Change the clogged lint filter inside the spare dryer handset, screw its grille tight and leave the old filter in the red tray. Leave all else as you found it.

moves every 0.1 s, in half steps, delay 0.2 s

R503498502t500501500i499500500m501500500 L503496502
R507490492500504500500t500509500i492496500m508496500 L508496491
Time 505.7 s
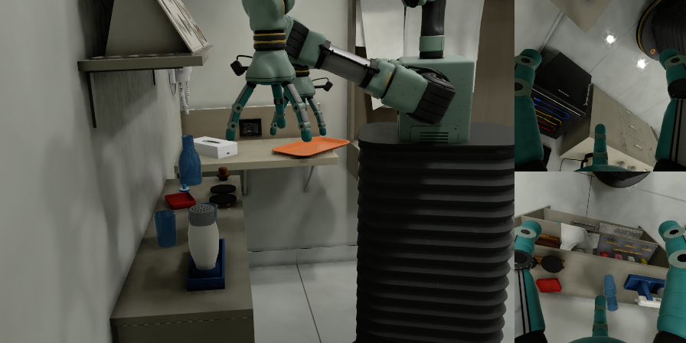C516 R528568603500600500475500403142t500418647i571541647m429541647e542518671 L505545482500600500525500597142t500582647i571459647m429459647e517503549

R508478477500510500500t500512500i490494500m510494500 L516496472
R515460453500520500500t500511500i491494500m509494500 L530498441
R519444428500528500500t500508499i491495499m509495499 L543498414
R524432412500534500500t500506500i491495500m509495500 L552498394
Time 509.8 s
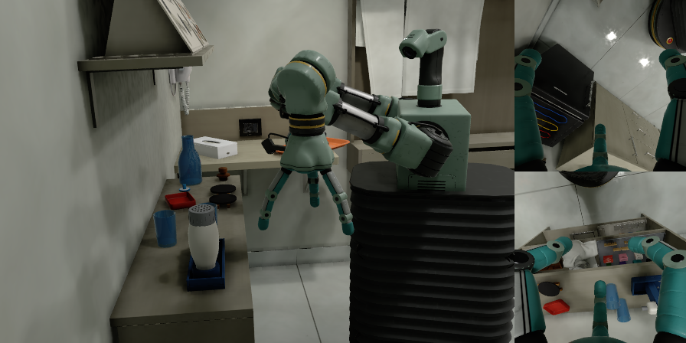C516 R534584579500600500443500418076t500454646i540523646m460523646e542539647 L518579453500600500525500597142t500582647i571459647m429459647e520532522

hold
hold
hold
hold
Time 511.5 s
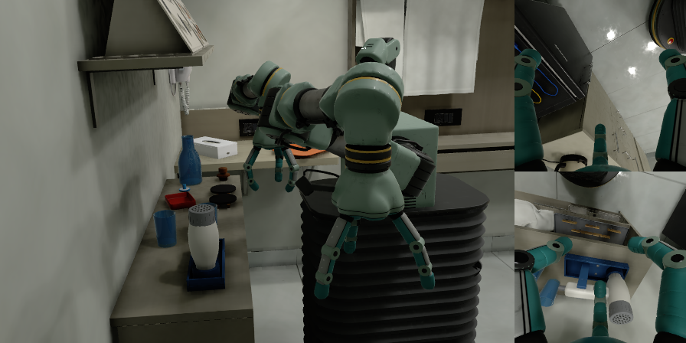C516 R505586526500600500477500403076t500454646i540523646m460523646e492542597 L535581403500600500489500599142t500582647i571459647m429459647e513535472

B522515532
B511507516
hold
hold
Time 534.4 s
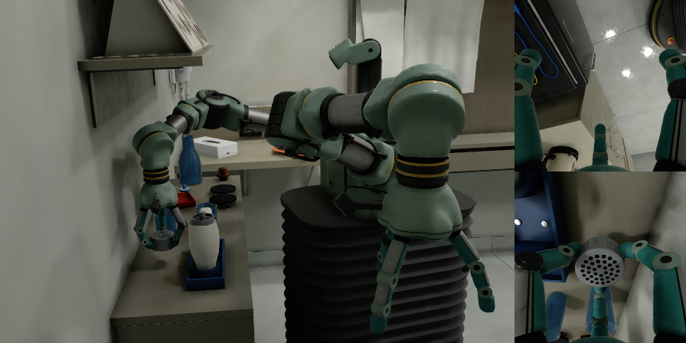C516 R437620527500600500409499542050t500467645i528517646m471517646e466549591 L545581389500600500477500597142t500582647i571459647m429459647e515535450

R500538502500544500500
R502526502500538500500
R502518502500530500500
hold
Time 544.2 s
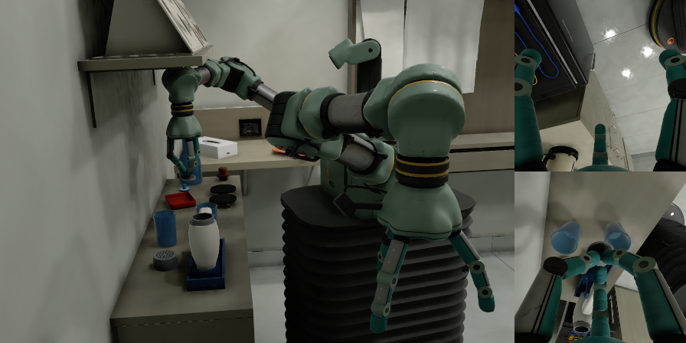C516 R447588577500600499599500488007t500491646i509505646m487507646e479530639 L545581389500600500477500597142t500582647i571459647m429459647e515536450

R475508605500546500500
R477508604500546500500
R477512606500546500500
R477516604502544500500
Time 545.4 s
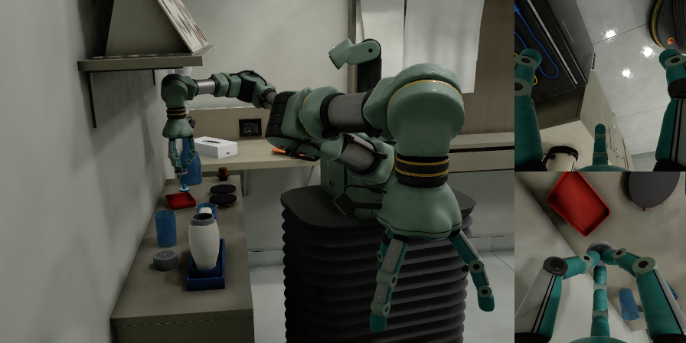C516 R434599631500600499558499419007t500491646i509505646m487507646e492543671 L545581389500600500477500597142t500582647i571459647m429459647e515536450

R489580550502546500500
R493578535500544502500t500508496i487495493m515494492
R497566521500538502500
R501548508500528502500
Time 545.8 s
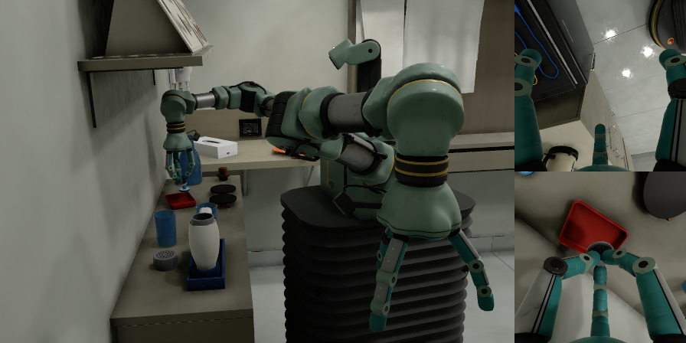C516 R431613642501600500534500406007t500491646i509505646m487507646e493553676 L545581389500600500477500597142t500582647i571459647m429459647e515536450

R502526502500518500500
hold
hold
hold
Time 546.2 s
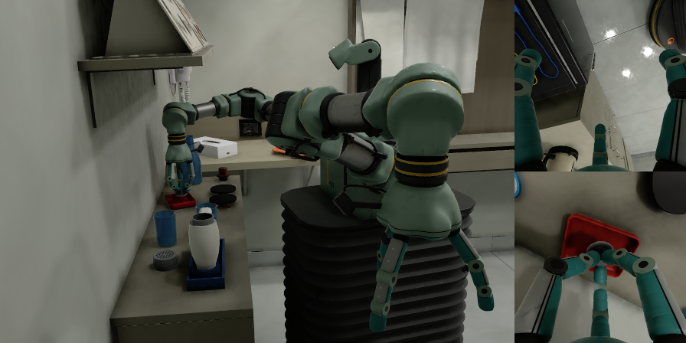C516 R431621644500600500518500402007t500491646i509506646m487508646e493558678 L545581389500600500477500597142t500582647i571459647m429459647e515536450

hold
hold
hold
R502496498
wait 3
R500510498
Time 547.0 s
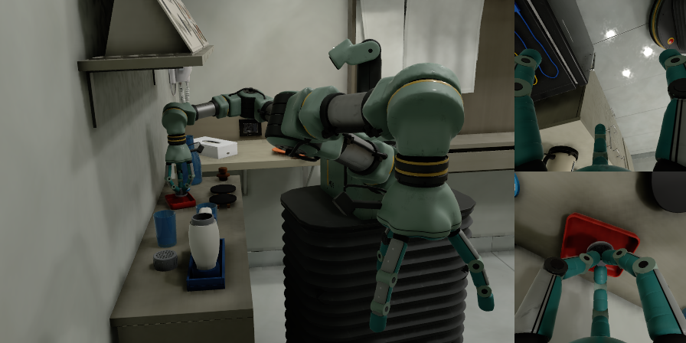C516 R431621644500600500518500402007t500491646i509506646m487508646e493558678 L545581389500600500477500597142t500582647i571459647m429459647e515536450

R496522499
R494532499
R494530499
R498520498
hold
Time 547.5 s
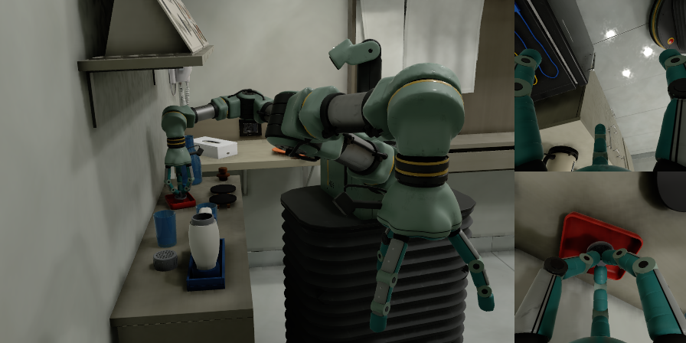C516 R430625643500600500518500402007t500491646i509506646m487508646e492560677 L545581389500600500477500597142t500582647i571459647m429459647e515536450

hold
hold
R502496502t500506497i490497495m511495494
R502494502t500502499i497499498m504498498
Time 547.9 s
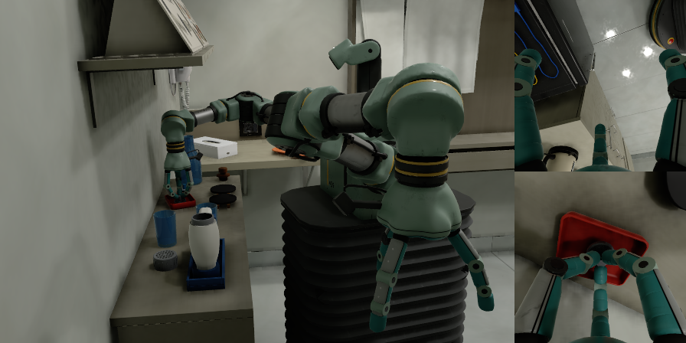C516 R430628643500600500518500402007t500491646i509506646m487508646e491561677 L545581389500600500477500597142t500582647i571459647m429459647e515536450

R502486502t500499500i501500500m499500500
R502478500t500498500i502501500m498501500
R502468500t500497500i503501500m498502500
R502464500t500496500i503502500m497502500
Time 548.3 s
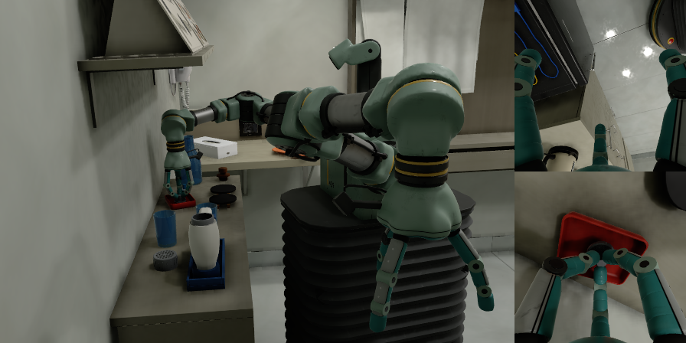C516 R430627643500600500518500402010t500490646i511506646m486508647e491561677 L545581389500600500477500597142t500582647i571459647m429459647e515536450

R501472508500508500500t500486500i511506500m490506500
R501484518500516500500t500486500i511506500m491505500
R500494528500530500500m495503500
R501498536500538500500
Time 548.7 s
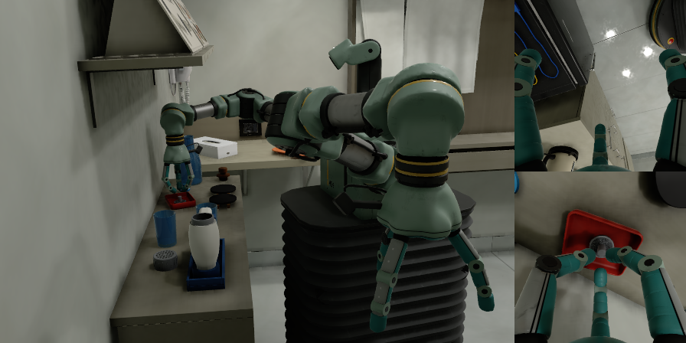C516 R430622644500600500516500401025t500481646i516509646m480512646e492559677 L545581389500600500477500597142t500582647i571459647m429459647e515536450

R500498542500546500500
R499498549500548500500t500499500
R500498553500548502500
R500498557500548500500
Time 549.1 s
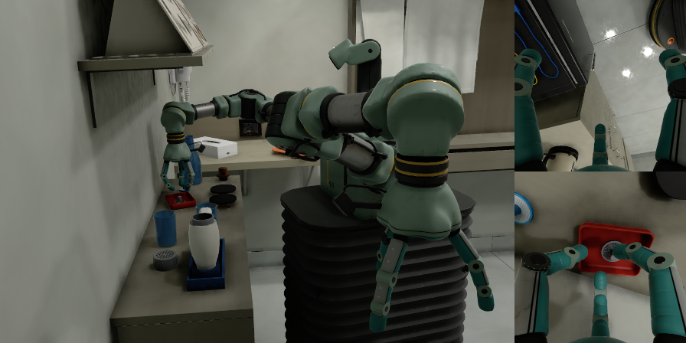C516 R429621650500600500492500400037t500474646i523513646m477514646e494560679 L545581389500600500477500597142t500582647i571459647m429459647e515536450

R500500557500548500500
R499500559500548500500
R498502557502546500500
R498500557502546500500e507498503
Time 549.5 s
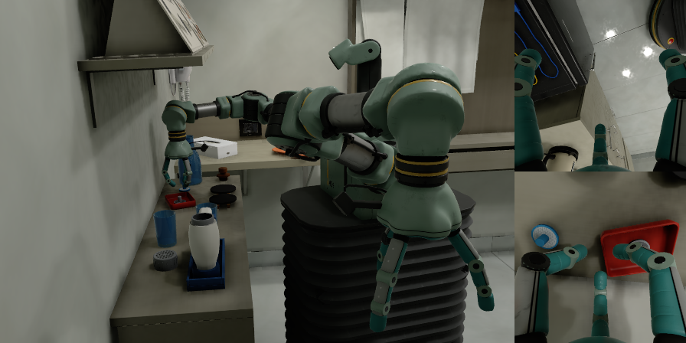C516 R429622660500600499464499407038t500473646i523513646m477514646e496561681 L545581389500600500477500597142t500582647i571459647m429459647e515536450

R500502555502546500500
R500502555500548502500
R501504550500548502500
R501504544500548500500
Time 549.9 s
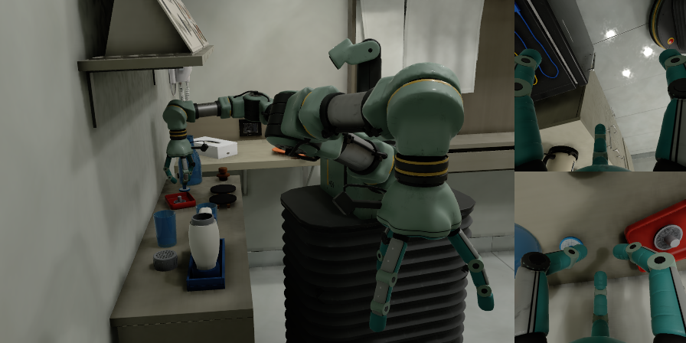C516 R428622670500600500439500421038t500473646i523513646m477514646e498562682 L545581389500600500477500597142t500582647i571459647m429459647e515536450

R499504536500546500500
R500506528500546500500
R501508520500540500500
R502508512500530500500
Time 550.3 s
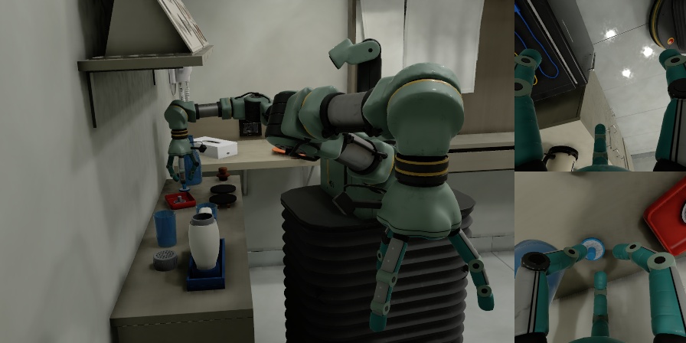C516 R428624678500600500419500442038t500473646i523513646m477514646e498563683 L545581389500600500477500597142t500582647i571459647m429459647e515536450

R503504508502518500500
R502500502
hold
hold
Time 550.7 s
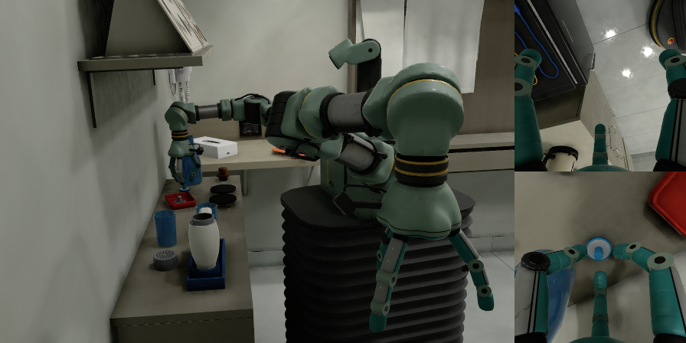C516 R428626680500600500410500457038t500473646i523513646m477514646e498565684 L545581389500600500477500597142t500582647i571459647m429459647e515536450

R502504502t500503500i497499500m503498500
R503510504i496498500m504497500
R503516504t500503500
R502516502t500503500i496498500m504497500
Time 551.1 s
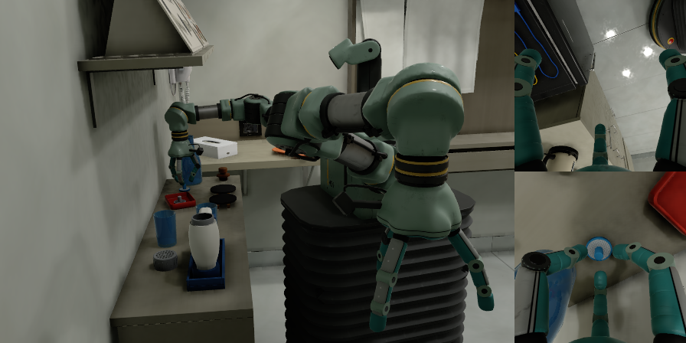C516 R428626680500600500410500457035t500475646i522513646m478513646e498565683 L545581389500600500477500597142t500582647i571459647m429459647e515536450

R502512502t500503501i496498500m504498500
R502508500t500503500m504498500
Rt500504500i496498500m504498500
Rt500505500i496498500m504498500
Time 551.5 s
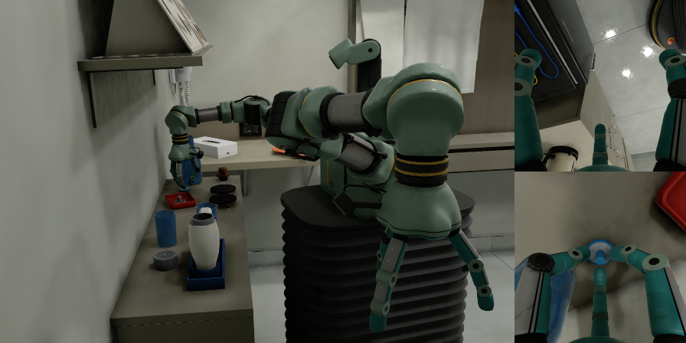C516 R428629681500600500410501457026t500478646i518510646m483510647e498566684 L545581389500600500477500597142t500582647i571459647m429459647e515536450

Ri496498500m504497500
Rt500504500i496498500m504497500
Rt500504500i496498500m504497500
Rt500504500i496498500m505498500
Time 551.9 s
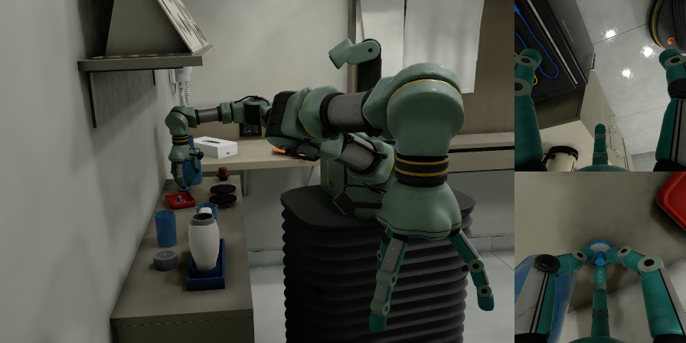C516 R428630681500600500410500457016t500483646i514508646m487507647e498566684 L545581389500600500477500597142t500582647i571459647m429459647e515536450

Rt500504500i496497500m505498500
Rt500502499i497498498m504498498
Rt500506497i492495495m509495494
Rt500510494i487492491m513492490
hold
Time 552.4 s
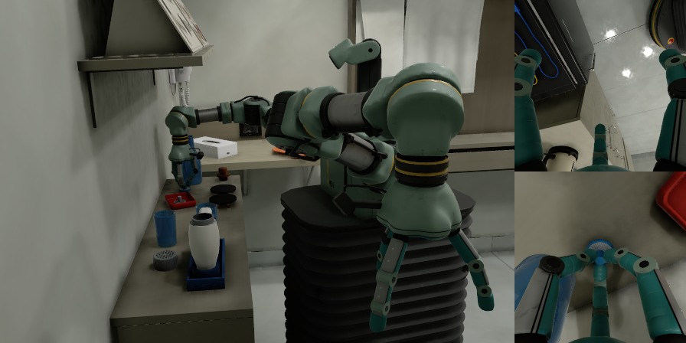C516 R428630681500600500410500457010t500486647i511507647m490506648e498566684 L545581389500600500477500597142t500582647i571459647m429459647e515536450

Rm512493492
Rm512493493
hold
hold
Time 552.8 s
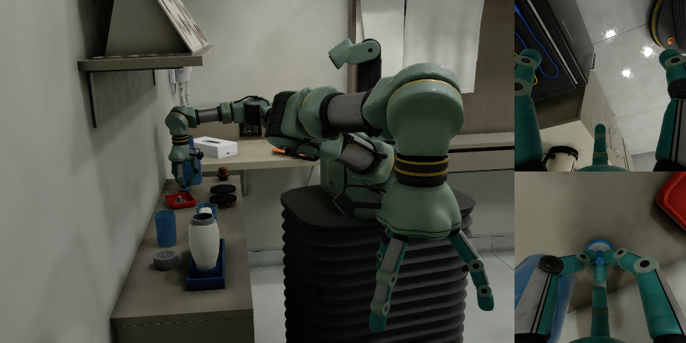C516 R428630681500600500410500457008t500487646i510506646m491505646e498566684 L545581389500600500477500597142t500582647i571459647m429459647e515536450

R504490499
R504484499
R504472499500492500500
R502460498500482500500
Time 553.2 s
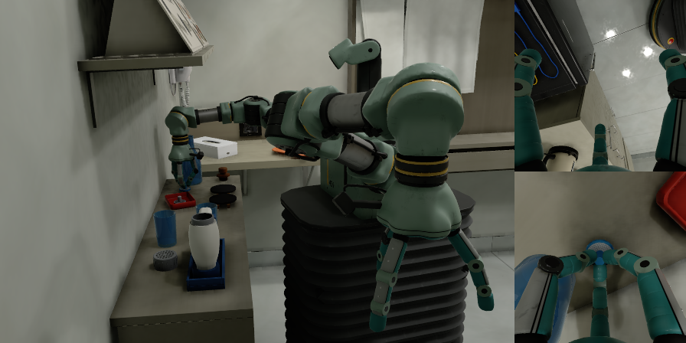C516 R428629681500600500410500457008t500487646i510506646m491505646e498566684 L545581389500600500477500597142t500582647i571459647m429459647e515536450

R503440492500470502500
R506424485500462500500
R508412473500456500500
R510408460500454500500
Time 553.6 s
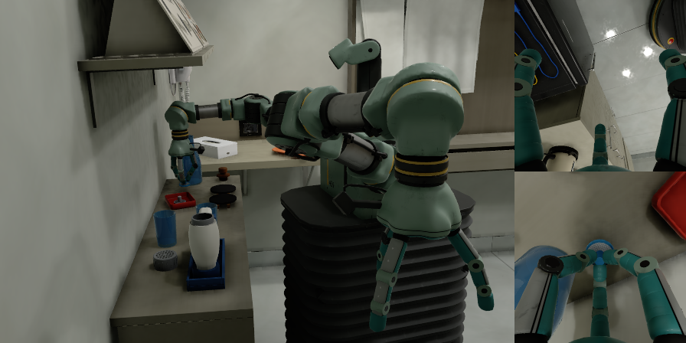C516 R428624680500600500414500449008t500487646i510506646m491505646e499564684 L545581389500600500477500597142t500582647i571459647m429459647e515536450

R512410446500452500500
R517416435500452500500
R519428424500454498500e495452481
R520436416500454498500e497456480
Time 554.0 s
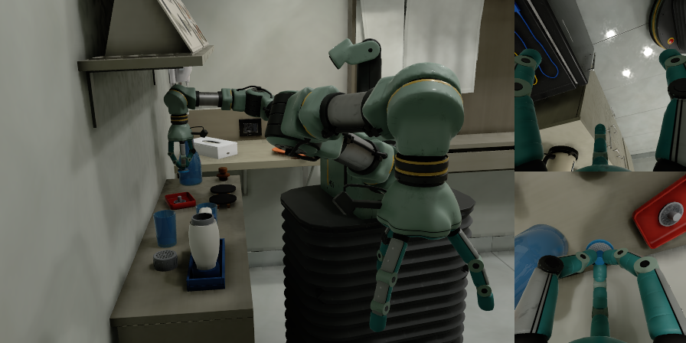C516 R429608674499600500431500428008t500487646i510506646m491505646e499557683 L545581389500600500477500597142t500582647i571459647m429459647e515536450

R521446412500454500500
R523452408500454500500
R524460403500454500500
R524466401500454498500
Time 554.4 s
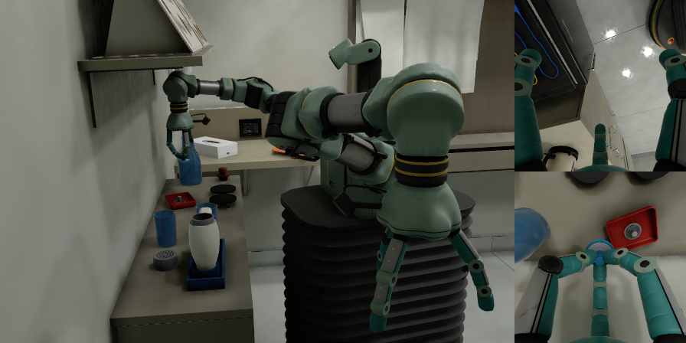C516 R432597660500600500454500411008t500487646i510506646m491505646e499550680 L545581389500600500477500597142t500582647i571459647m429459647e515536450

R524472399498452498500
R524476399498454500500
R526482399498454500500
R526484399500454500500
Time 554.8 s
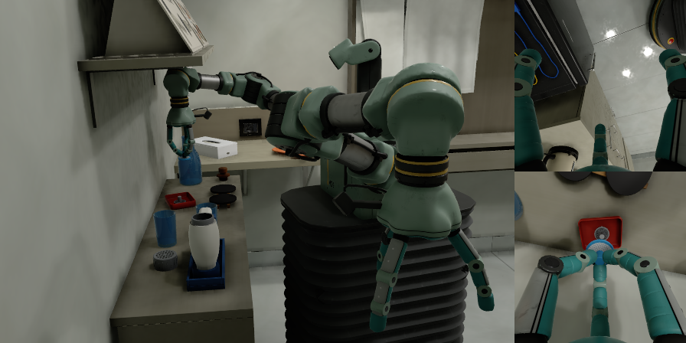C516 R436591643500600500481500402008t500487646i510506646m491505646e497545676 L545581389500600500477500597142t500582647i571459647m429459647e515536450

R526488399500454500500
R523488397500454500500
R523492397498452500500
R525494397498452498500
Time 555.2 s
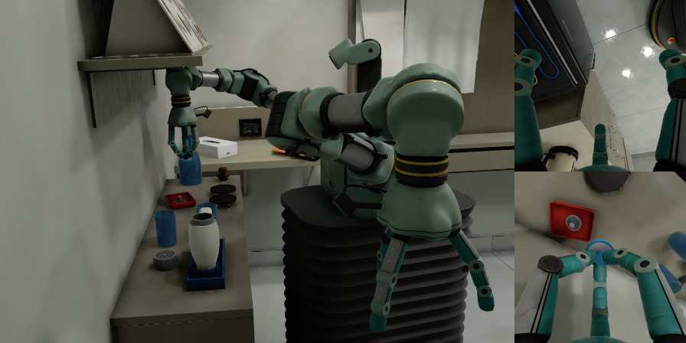C516 R440588625500600501509501400008t500487646i510506646m491505646e493542670 L545581389500600500477500597142t500582647i571459647m429459647e515536450

R526496399498454500500e465478444
R525498397500454500500
R523498397498454500500
R523498397498454500500
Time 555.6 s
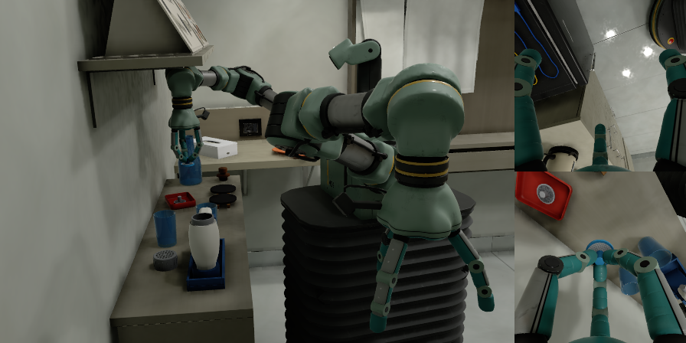C516 R444588607500600500537500407008t500487646i510506646m491505646e487538662 L545581389500600500477500597142t500582647i571459647m429459647e515536450

R524498399498454500500
R526498399500454500500
R526498399500452500500
R524498399500454500500t500510495m511493494
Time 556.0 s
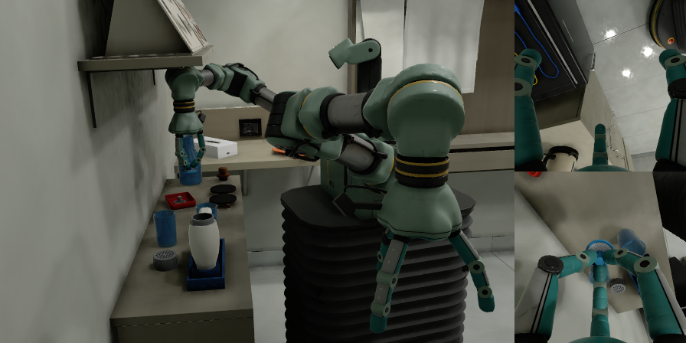C516 R447588589500600500561500421008t500487646i510506646m491505646e481535651 L545581389500600500477500597142t500582647i571459647m429459647e515536450

R524498399498454500500
R524498399498454498500
R526498399498452498500
R524498399498454500500
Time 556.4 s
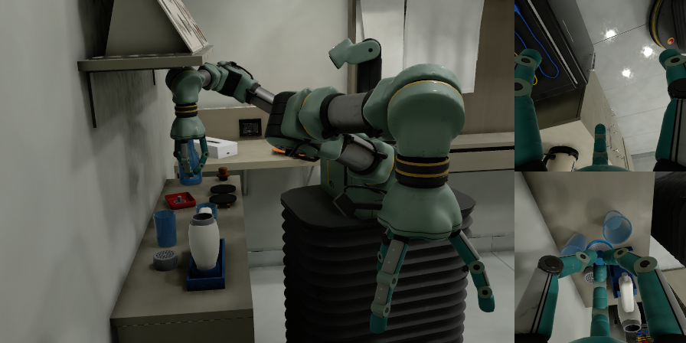C516 R451588571500600501581501442008t500487646i510506646m490505646e476533637 L545581389500600500477500597142t500582647i571459647m429459647e515536450

R524498399498454500500
R524496399498454500500
R524498399500452500500
R524498399500454500500
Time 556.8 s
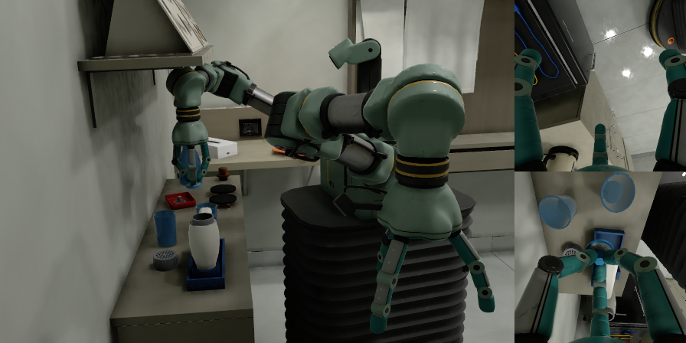C516 R455588552500600500594500467008t500487646i510506646m490505646e472531621 L545581389500600500477500597142t500582647i571459647m429459647e515536450

R524498401498454500500
R526498401498454500500
R526498401498454500500
R524498401498454500500
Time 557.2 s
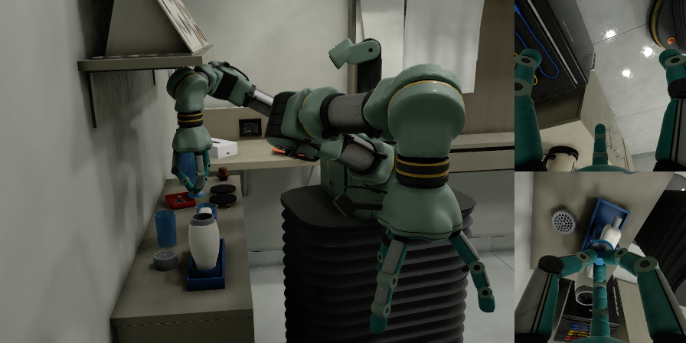C516 R459588534501600501600499495008t500487646i510506646m490505646e472531603 L545581389500600500477500597142t500582647i571459647m429459647e515536450

R522498406498454500500
R520498416498454502500
R517498435498462502500
R512496456498470502500
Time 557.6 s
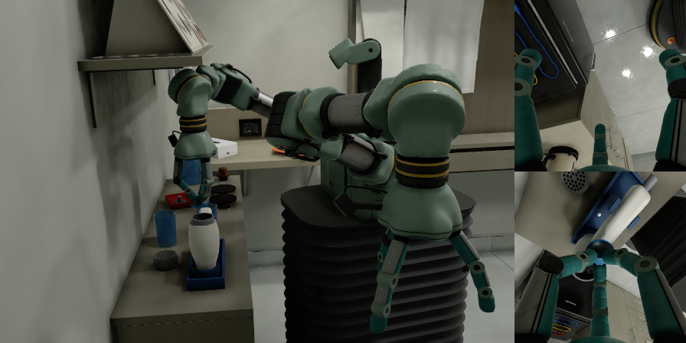C516 R463588516501600500597499523008t500487646i510506646m490505646e475531586 L545581389500600500477500597142t500582647i571459647m429459647e515536450

R507496477
R505498491500492500500
hold
hold
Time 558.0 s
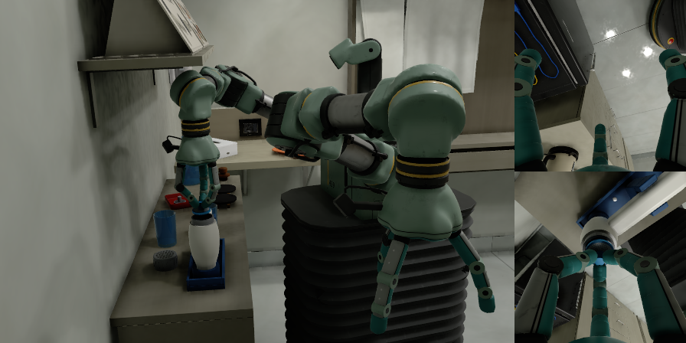C516 R465588506500600500591500542008t500487646i510506646m490505646e479532576 L545581389500600500477500597142t500582647i571459647m429459647e515535451

hold
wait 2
R501498506
hold
hold
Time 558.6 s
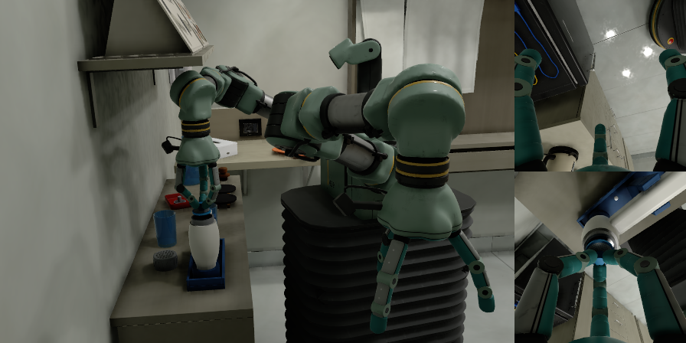C516 R465588506500600500590500543008t500487646i510506646m490505646e479532575 L545581389500600500477500597142t500582647i571459647m429459647e515535450

R503498506
hold
hold
hold
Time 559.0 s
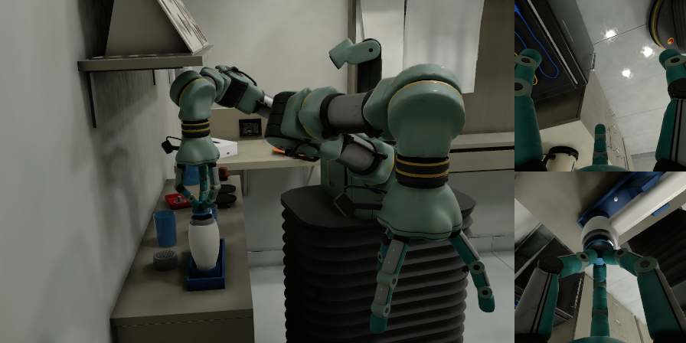C516 R465588507500600500590500543008t500487646i510506646m490505646e479532576 L545581389500600500477500597142t500582647i571459647m429459647e515535450

R502498502
R504502499
R504508499
R504510499
R502510502
R502510502
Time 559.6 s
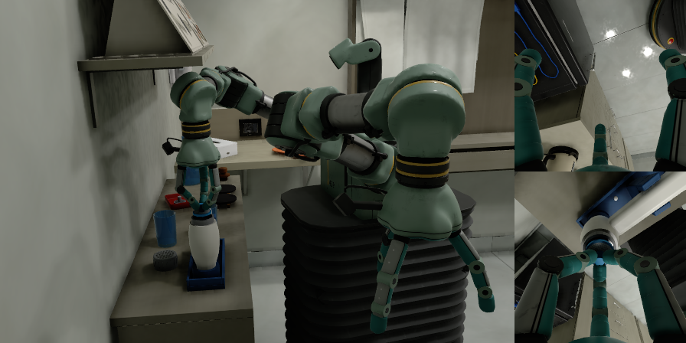C516 R465589506500600500590500543008t500487646i510506646m490505646e478533576 L545581389500600500477500597142t500582647i571459647m429459647e515535450

R503510504
R503510504
R503508504
R502510502
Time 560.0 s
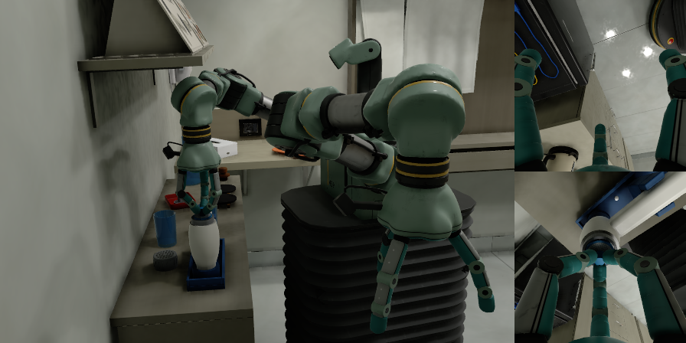C516 R465591506500600500590500543008t500487646i510506646m490505646e478534576 L545581389500600500477500597142t500582647i571459647m429459647e515535450

R502508502
hold
hold
hold
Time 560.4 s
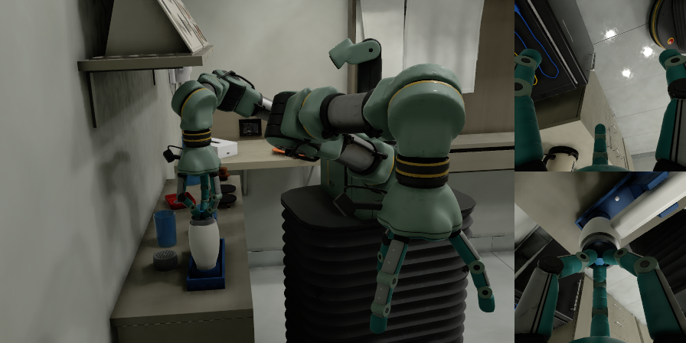C516 R465593506500600500590500543008t500487646i510506646m490505646e477535576 L545581389500600500477500597142t500582647i571459647m429459647e515535450

R501496504t500508496i491494495m509495495
R501494504t500503499i497498499m503498499
R501488504t500499500i501500500m499500500
R503482504t500498500i502501500m498501500
R502474502t500497499i503502499m497502499
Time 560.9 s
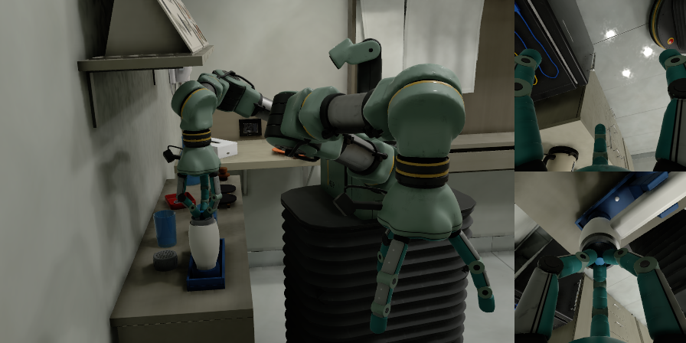C516 R465593506500600500590500543009t500486646i511506646m490505647e477535576 L545581389500600500477500597142t500582647i571459647m429459647e515535450

R503472504500498500500t500496500i503502500m496502500
R501478508500492500500t500488500i511506500m488507500
R500488516500484500500t500480501i517510501m482511501
R500494524500470500500t500475500i523513500m477514500
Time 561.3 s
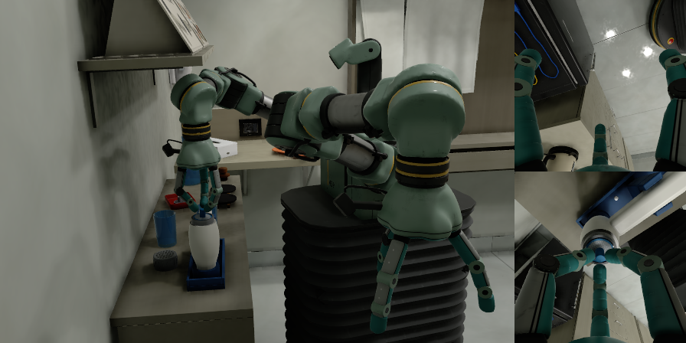C516 R465589506500600500590500544017t500482646i514508646m487507646e478533576 L545581389500600500477500597142t500582647i571459647m429459647e515535450

R498498531498460500500t500478500i521512500m479513500
R498498539498454500500
R496498543500454500500
R495498549500454500500
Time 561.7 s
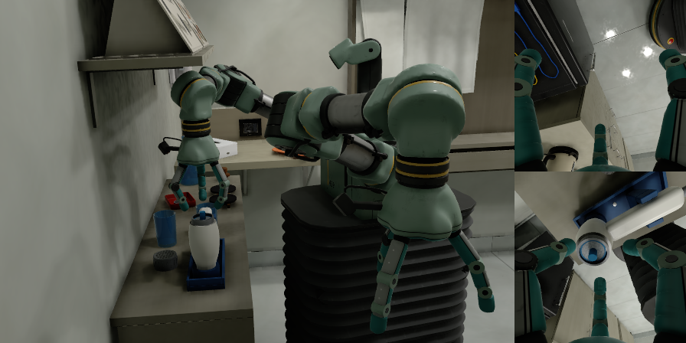C516 R465588510500600500581500559070t500456646i537521647m463521647e478532579 L545581389500600500477500597142t500582647i571459647m429459647e515535450

R491498552500454500500
R490498554500452500500
R486496553500452500500
R481496551500452500500
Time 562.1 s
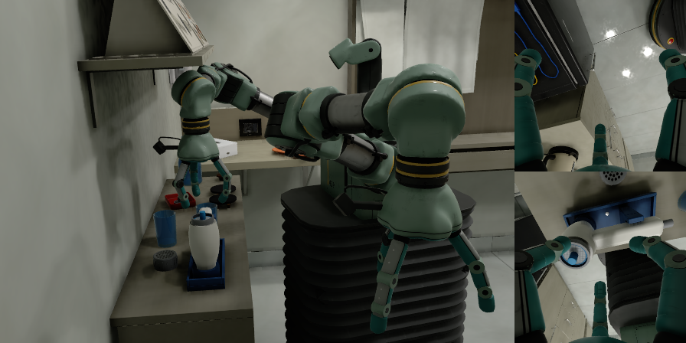C516 R464588518500600500561500579079t500452646i541524646m459524647e475531587 L545581389500600500477500597142t500582647i571459647m429459647e515535450

R475496548500454500500
R470498541500454500500
R467498533500454500500
R463498524500452500500
